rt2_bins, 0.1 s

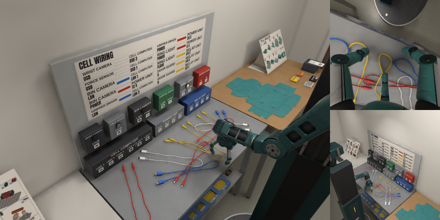R -45 -355 36, 0 0 -100, 98 -22 0, 87, tips 0 -50 152, 45 26 153, -46 26 153. Base. Camera 803 -62 976, -61 -51 -61, -64 77 1

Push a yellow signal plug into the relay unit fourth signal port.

0 128 128 141 128 128 128 107 128 128 128 128 128 128 128 128 128 128 128 128
